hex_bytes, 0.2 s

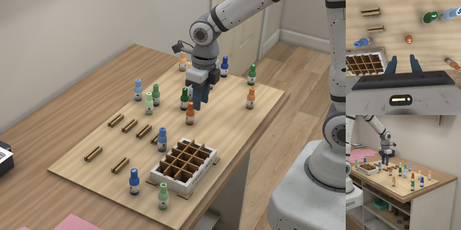R 102 780 1174, 0 100 -1, 51 1 86, 36. Camera 894, 2 58 82, 100 -3 0

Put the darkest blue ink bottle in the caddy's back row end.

89BA65805800800800AC1
